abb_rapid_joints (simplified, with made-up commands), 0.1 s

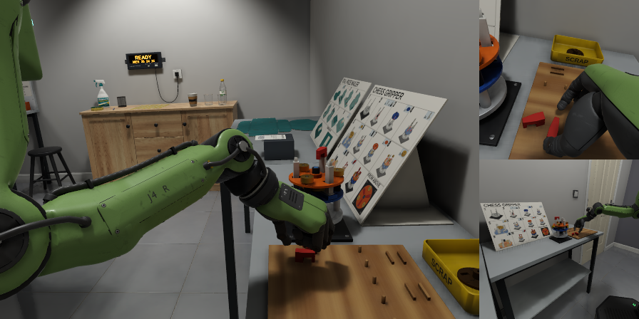R joints -14 28 115 -65 77, 441 -313 51, 31 24 -92, 59 -80 0, 28, tips 15 17 124, 15 77 125, 6 43 74, -10 40 66. Torso joints 765. Base. Camera 53 -676 352, 56 78 -27, 80 -59 -5
MoveAbsJ [-14.2,27.6,115.4,-65.1,77.1], v10, fine, tool0;
g_MoveTo 28.5;
Set_thumb [14.7,16.6,124.1];
Set_index [15.3,76.7,125.2];
Set_middle [6.5,43.4,73.9];
Set_ring [-9.8,40.4,65.6];
Set_torso [765.0];
Set_base [0.0,0.0,0.0];

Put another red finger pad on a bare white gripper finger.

MoveAbsJ [-14.1,26.8,113.2,-62.7,74.8], v100, fine, tool0;
g_MoveTo 28.6;
Set_thumb [14.8,15.5,124.1];
Set_index [15.3,76.8,125.2];
Set_middle [6.5,43.4,74.0];
Set_ring [-9.8,40.0,64.8];
Set_base [0.1,0.0,0.0];
